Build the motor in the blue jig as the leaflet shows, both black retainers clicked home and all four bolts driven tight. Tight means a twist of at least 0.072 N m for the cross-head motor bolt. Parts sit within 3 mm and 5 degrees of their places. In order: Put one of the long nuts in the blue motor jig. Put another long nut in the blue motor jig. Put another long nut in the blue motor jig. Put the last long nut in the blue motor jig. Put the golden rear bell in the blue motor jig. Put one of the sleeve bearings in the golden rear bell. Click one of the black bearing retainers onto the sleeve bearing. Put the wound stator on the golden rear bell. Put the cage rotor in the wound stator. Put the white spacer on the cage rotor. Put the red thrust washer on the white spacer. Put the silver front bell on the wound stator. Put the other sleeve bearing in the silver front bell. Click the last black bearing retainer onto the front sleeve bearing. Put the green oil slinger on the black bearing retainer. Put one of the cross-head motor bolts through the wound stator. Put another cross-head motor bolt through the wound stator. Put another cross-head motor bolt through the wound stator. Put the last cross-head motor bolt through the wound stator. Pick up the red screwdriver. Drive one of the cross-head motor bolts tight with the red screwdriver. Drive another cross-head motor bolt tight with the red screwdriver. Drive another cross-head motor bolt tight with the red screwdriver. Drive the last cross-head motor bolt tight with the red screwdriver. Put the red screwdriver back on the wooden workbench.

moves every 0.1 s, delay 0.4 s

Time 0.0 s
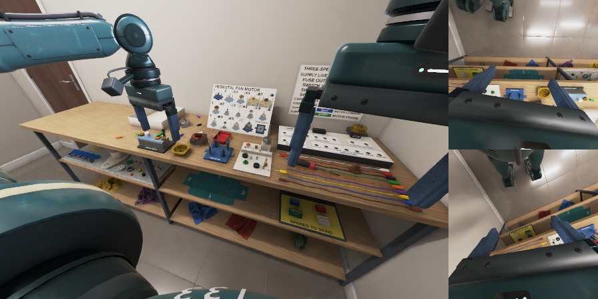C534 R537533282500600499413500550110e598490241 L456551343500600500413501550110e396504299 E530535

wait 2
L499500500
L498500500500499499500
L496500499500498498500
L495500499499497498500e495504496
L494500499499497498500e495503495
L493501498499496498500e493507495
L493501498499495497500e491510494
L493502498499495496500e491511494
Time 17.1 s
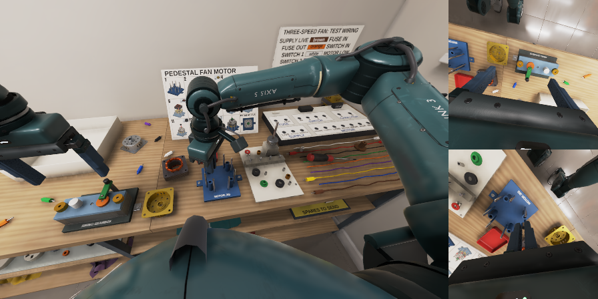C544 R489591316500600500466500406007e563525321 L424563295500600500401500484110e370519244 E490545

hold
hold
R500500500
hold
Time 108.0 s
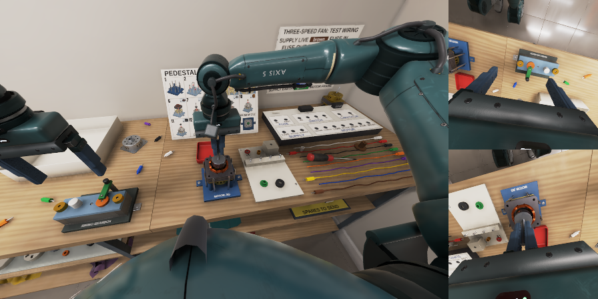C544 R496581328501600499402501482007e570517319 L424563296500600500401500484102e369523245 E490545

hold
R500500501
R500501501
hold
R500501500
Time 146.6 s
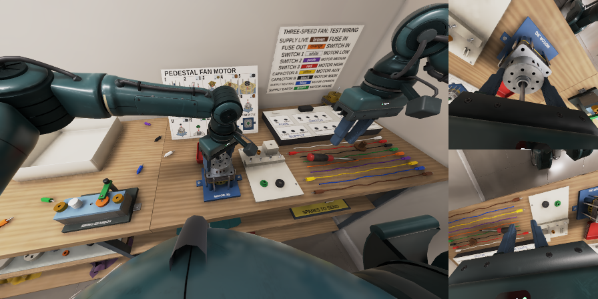C544 R574563320500600500401500484031e628531274 L496593329490599513423500437074e430524302 E490545

hold
hold
hold
hold
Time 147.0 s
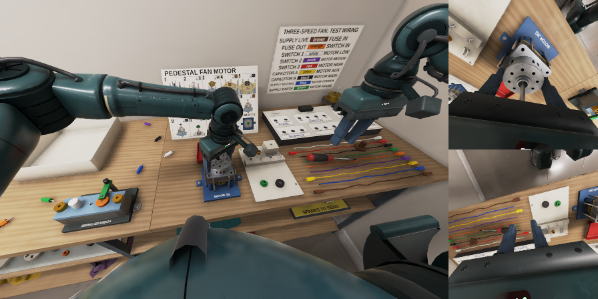C544 R574563320500600500401500484031e628531274 L496593329489598514423500437084e430524302 E490545

hold
R490506510500507500497e496494509 L500482500
R481513521501515500500e490490520 L499464499
R475520527501520500500 L496454499500501499500
R473526529500522500500 L493451497e491474491
R473529530500522500500 L487451494499503500500e487475489
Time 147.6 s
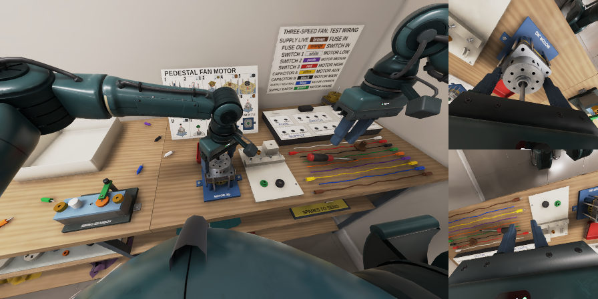C544 R572564322500600500401500488030e627530275 L496590329489599513423500437087e430523301 E490545

R473529530501522501500 L481456491499504500500e480479487
R472529529501522501500 L471467486498506499500e469487485
R473529529500522500500 L462478482497508499500e459494482
R472530529500522500500 L456490480497509499500e454502480
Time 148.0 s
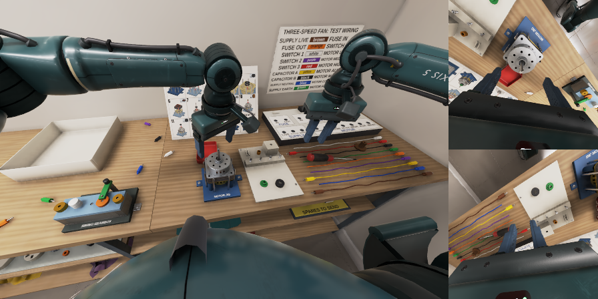C544 R561575334501600500402501519028e620527288 L493569327490599513421501439087e426512298 E490545

R473530529501522500500 L454497479497509499500e452507477
R474531529501522501500 L453501478497509499500e453510474
R475531527501520501500 L454501478497510499500e454511470
R480528521500516500500 L454501479497510499500e458512467
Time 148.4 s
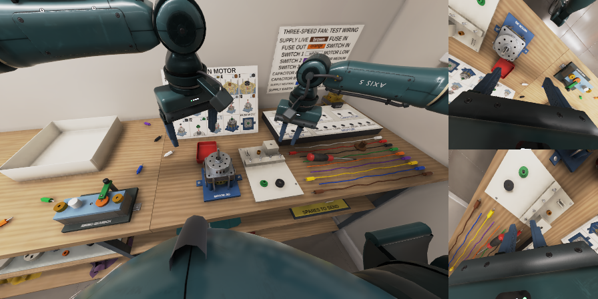C544 R549587347501600499414501550028e609527301 L478558320494599511415500448087e410509290 E490545

R486524514500511500500 L454501479497509499500
R493516508501506501500 L454501478497509499500
R498508503 L454501478497510500500
L454501478496510500500
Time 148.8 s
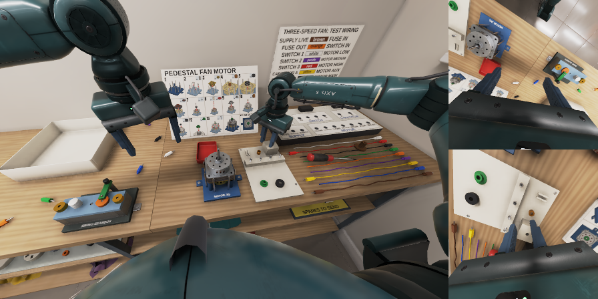C544 R539600358501600499432501573028e596532311 L457559311497600508408501461087e390513277 E490545

L455503479496509500500
R500500500 L461508482497508500500
L471512486498506500500
L485508493
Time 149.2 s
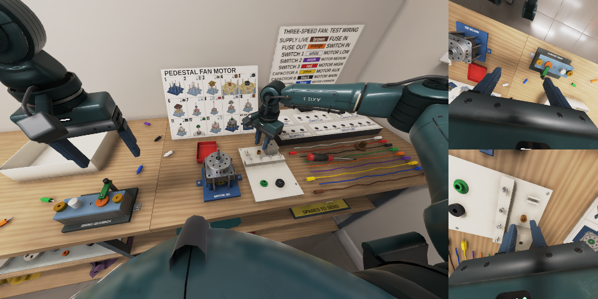C544 R537605360500600500436500577028e594534313 L437559301500600503403501475087e375521259 E490545

L495503498
hold
hold
hold
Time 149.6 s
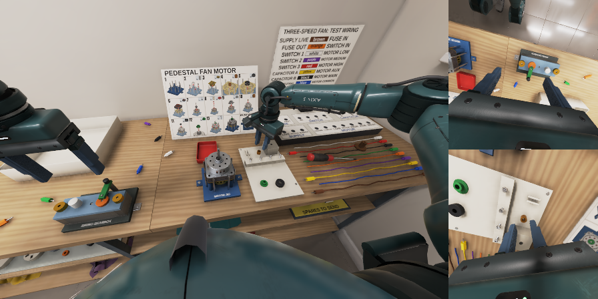C544 R537605360500600500436500577028e594534313 L424562295501600500401501483087e369527247 E490545

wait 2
R500506500
R500511501
R500514501
R499514500
R499514499
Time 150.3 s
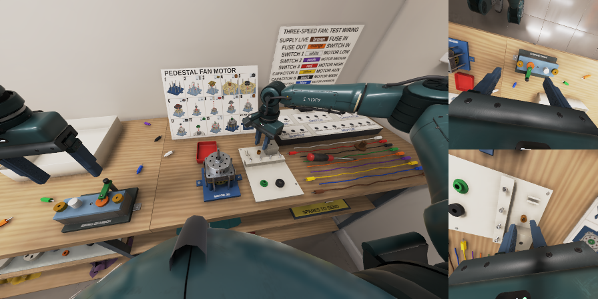C544 R537605360500600500436500577028e594534313 L424562295500600500401500483087e369527247 E490545

R500513500
R501509500
R500503500
hold
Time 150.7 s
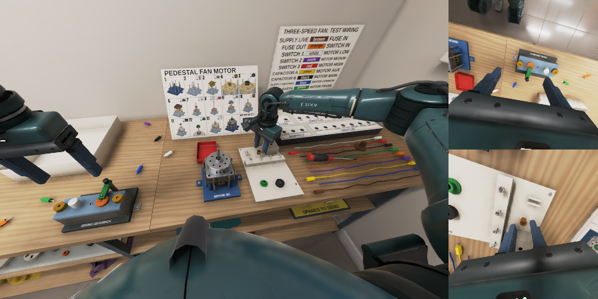C544 R537611360500600500436500577028e593537313 L424562295500600500401500483087e369527247 E490545

R500499500500500500472
hold
R500500500
hold
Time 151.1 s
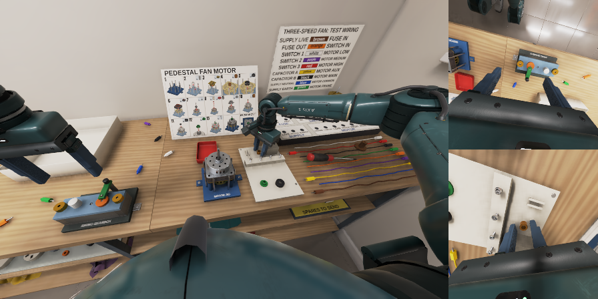C544 R537614360500600500436500577028e593538314 L424562295500600500401500483087e369527247 E490545

hold
hold
R496483497
R491466493
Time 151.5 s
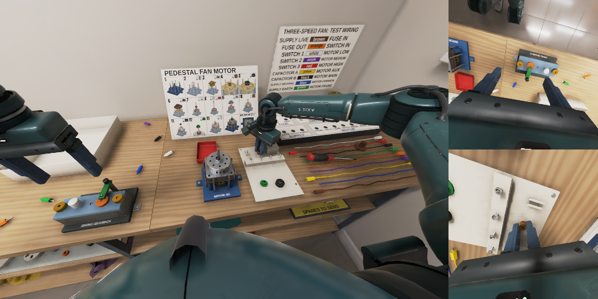C544 R537614360500600500436500577014e593538314 L424562295500600500401500483087e369527247 E490545

R481460486e498479500
R472462478e493478502
R467464474
R465465473
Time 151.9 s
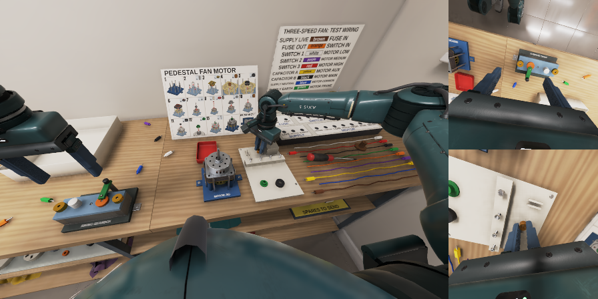C544 R535606359500600500436499577013e593535313 L424562295500600500401500483087e369527246 E490545

R465466473
R465466472
R465466472
R465468473
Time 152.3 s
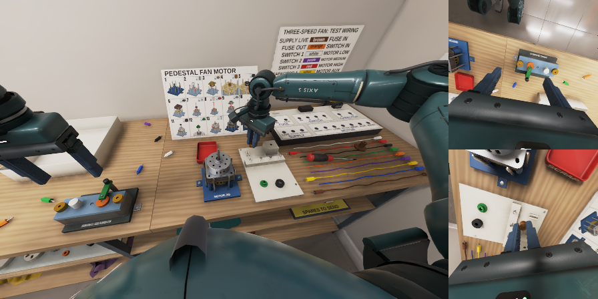C544 R522591348500600501436500577013e589527315 L424563295500600500401500483087e369527247 E490545

R468473475
R473481479e478483501
R484493488e486491501
R494502496
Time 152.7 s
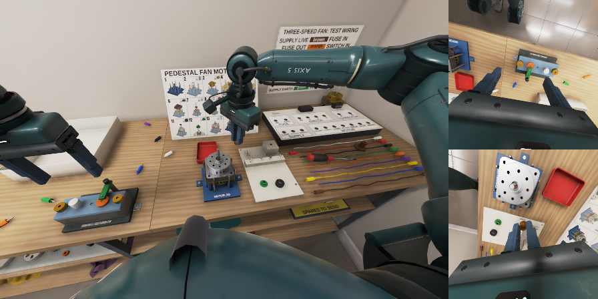C544 R507576336500600500436500577013e579519317 L424563295500600500401500483087e369527247 E490545

hold
R500502500
hold
hold
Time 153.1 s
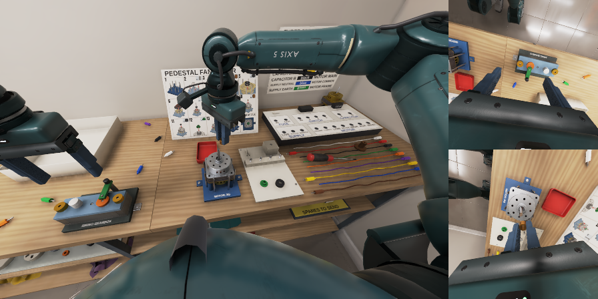C544 R499572330500600500436500577013e573515317 L424563295500600500401500483087e369527247 E490545

hold
R495501495
R490501491
R492502492
R496503497
R499503500
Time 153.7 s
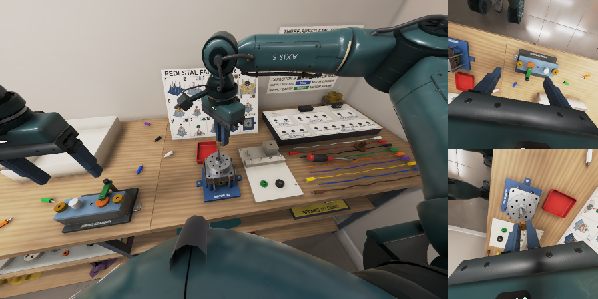C544 R498573330500600500436500577013e573515318 L424563295500600500401500483087e369527246 E490545

hold
hold
hold
R500501500
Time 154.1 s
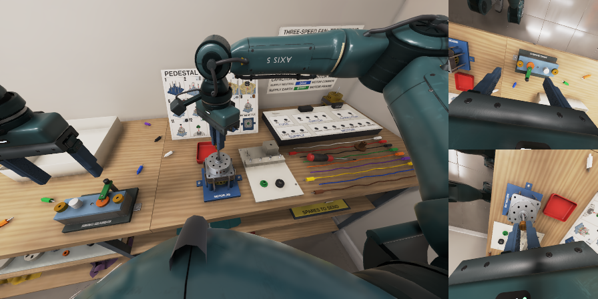C544 R496574328500600500436500577013e571516318 L424563295500600500401500483087e369527246 E490545

R500503500
R500504500
R500503500
R500500500
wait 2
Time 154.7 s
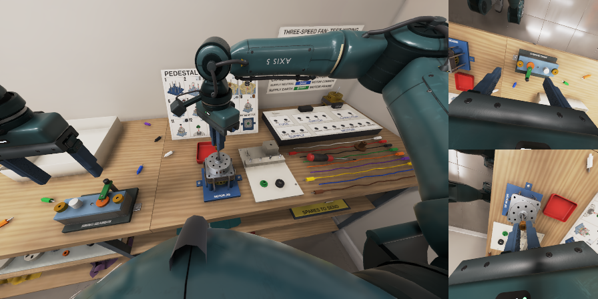C544 R496575328500600500436500577013e571516318 L424563295500600500401500483087e369527246 E490545

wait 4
R500502500
R500504499
R501506499
R501508500
hold
hold
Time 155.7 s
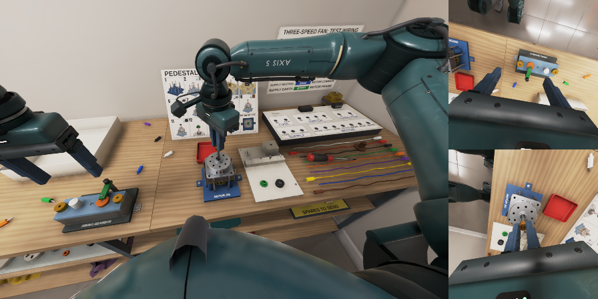C544 R496575328500600500436500577013e571516318 L424563295500600500401500483087e369527247 E490545

hold
R501507499
R501505499
R501503500
R501500500
R500498500
R499498499
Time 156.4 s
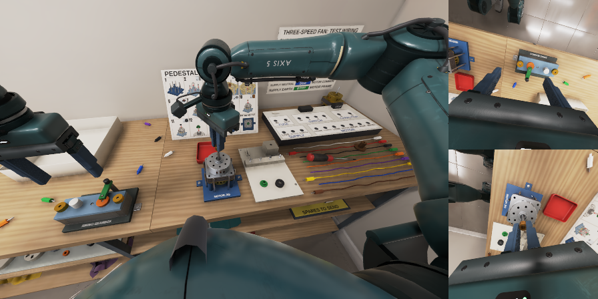C544 R496575328500600501436499577013e571516318 L424563295500600500401500483087e369527247 E490545

R498499499
R498501500
R499502501
R500503500
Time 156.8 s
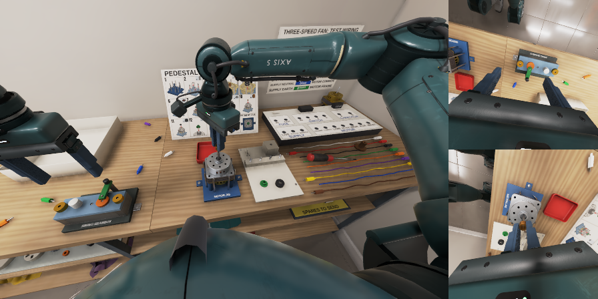C544 R496574327500600500436500577013e571516318 L424563295500600500401500483087e369527246 E490545

R500503500
R500500500 L500500500
hold
hold
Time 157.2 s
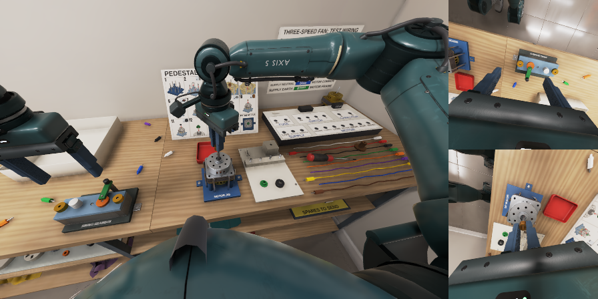C544 R496575327500600500436500577013e570516318 L424563295500600500401500483087e369527247 E490545

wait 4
R500502500
R500504499
R501506499
R501508500
hold
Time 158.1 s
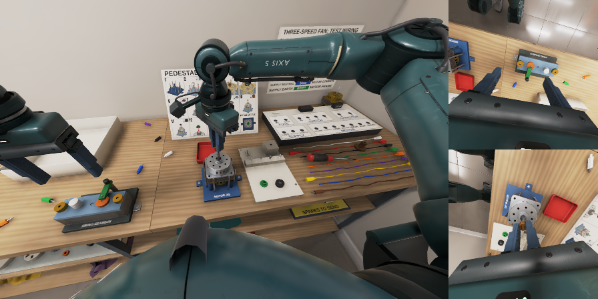C544 R496575327500600500436500577013e570516318 L424563295500600500401500483087e369527247 E490545

hold
R501509499
hold
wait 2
R501507500
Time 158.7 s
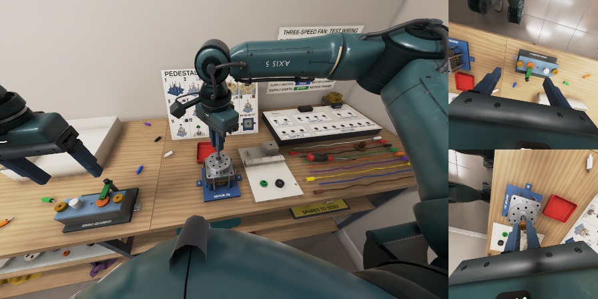C544 R496575327500600501436499577013e571516319 L424563295500600500401500483087e369527247 E490545

R501505500
R501502500
R501500499
R501498500
R501497502
R502499503
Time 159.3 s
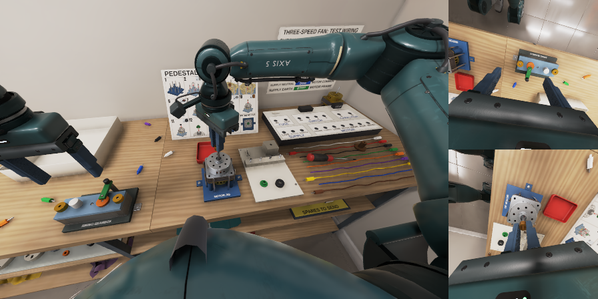C544 R496575327500600500436500577013e571516318 L424563295500600500401500483087e369527247 E490545

R502501502
R501503501
R500503500
R500503500
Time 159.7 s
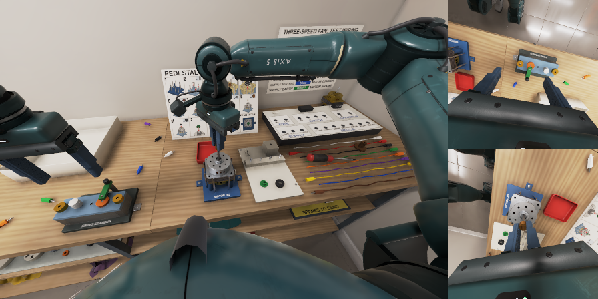C544 R496574328500600500436500577013e571516318 L424563295500600500401500483087e369527247 E490545

R500503500
R500504500
R500500500
hold
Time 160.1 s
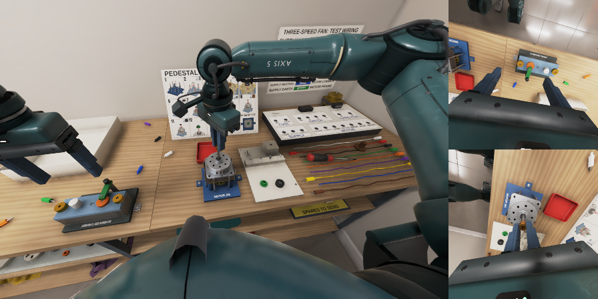C544 R497575328500600500436500577013e571517318 L424563295500600500401500483087e369527247 E490545

hold
hold
hold
hold
R500502500
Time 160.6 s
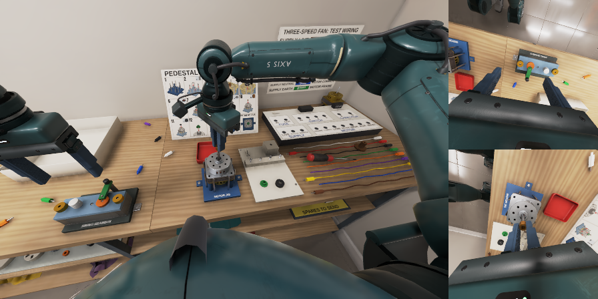C544 R497575328500600500436500577013e571517318 L424563295500600500401500483087e369527246 E490545

R501504500
R501506500
R501508500
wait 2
R501507500
hold
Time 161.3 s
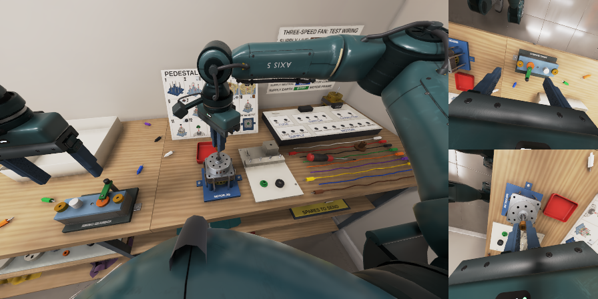C544 R497576328500600501436499577013e571517319 L424563295500600500401500483087e369527247 E490545

hold
R501510500
R501512500
hold
R502511500
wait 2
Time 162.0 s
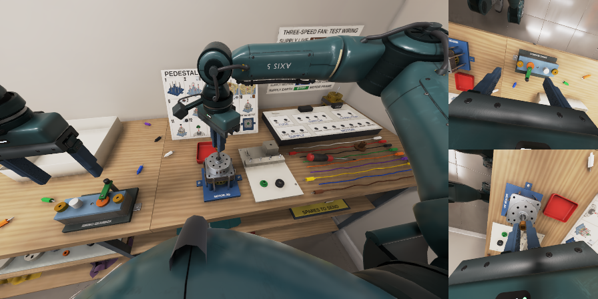C544 R496576328499600501436499577013e571518319 L424563295500600500401500483087e369527247 E490545

R501506500
R501501501499500499510
R500500501499500499508
hold
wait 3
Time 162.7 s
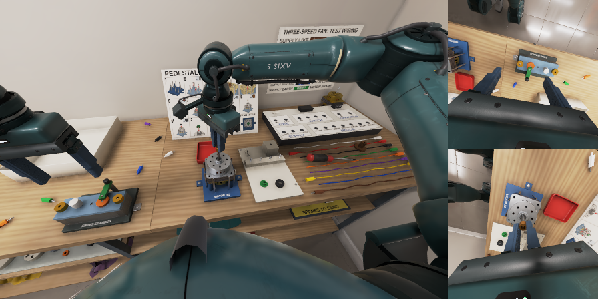C544 R497576328500600500436500577021e571517318 L424563295500600500401500483087e369527246 E490545

R500495500
R500491499500500500488
R500493500
L500500500
hold
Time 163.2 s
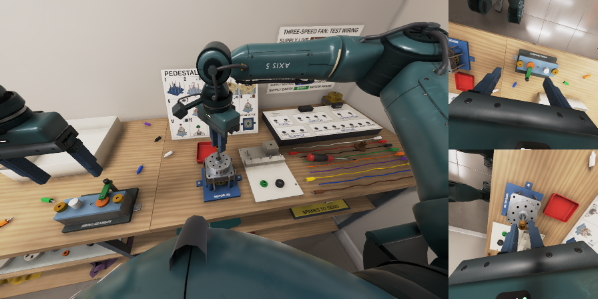C544 R497576328500600500436500577021e571517318 L424563295500600500401500483087e369527247 E490545

hold
R500504499
R501508499
R501513500
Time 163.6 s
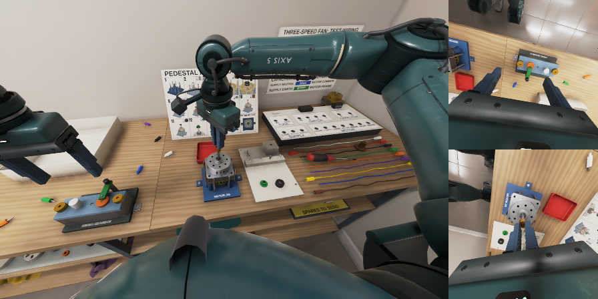C544 R497573328500600500436500577009e571516318 L424563295500600500401500483087e369527247 E490545

R501518500
R501525500
R501528501
R502527500
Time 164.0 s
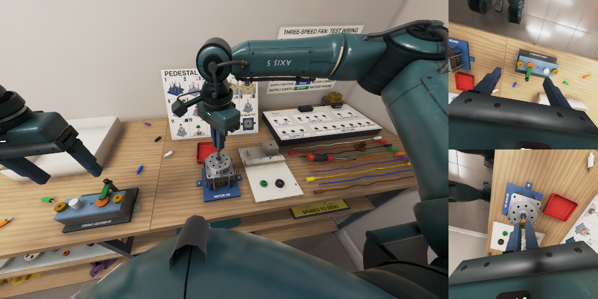C544 R496574328500600501436499577009e571517319 L424563295500600500401500483087e369527247 E490545

R502526500
R502524500
R502522500
R502520500
